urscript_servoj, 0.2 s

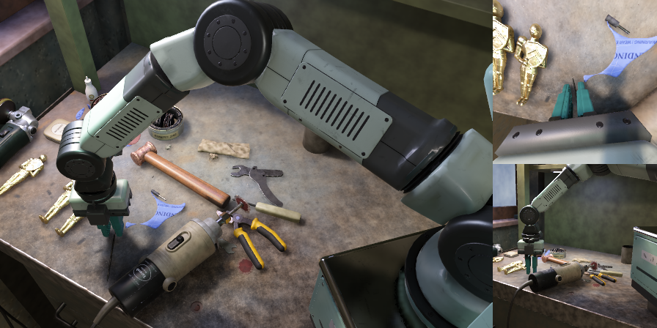R joints -32 74 32 74 -46 46 -87, 371 414 21, 0 -1 -100, -26 -97 1, 14. Camera -171 320 802, 61 -19 -77, -28 -96 2
servoj([-0.5581, 1.2830, 0.5636, 1.2976, -0.8077, 0.7972, -1.5129])
rq_move(217)

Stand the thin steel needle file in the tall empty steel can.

servoj([-0.5634, 1.3002, 0.5575, 1.2856, -0.8118, 0.7885, -1.5118])
